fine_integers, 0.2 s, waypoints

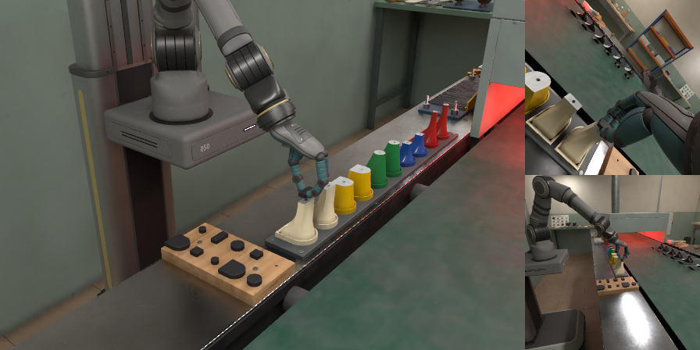R 531 -165 867, 2 0 -100, 100 2 2, 8, tips 13 29 104, 20 50 105, 5 49 105. Base. Camera 966 -828 1277, -56 70 -44, 78 62 0
53051,-16454,86699,21867,22348,130,817,1292,2884,10373,2011,4979,10475,474,4944,10456,0,0,0

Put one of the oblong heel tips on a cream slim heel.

53001,-16413,85468,21827,22326,150,0,1401,4275,9893,1904,4357,10262,443,4341,10168,-8,-5,-1
